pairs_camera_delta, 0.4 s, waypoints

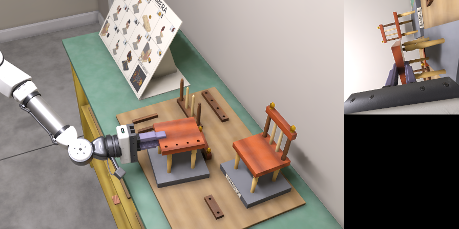R -30 67 1191, 97 -15 20, -3 72 69, 17. Base. Camera 1020, 2 -72 -70

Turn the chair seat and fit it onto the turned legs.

position x=+0 y=+4 z=+4 rotation rx=+0.1 ry=+0.1 rz=-0.1 grip=-17 | base forward=+0 left=+0 turn_left=+0.0
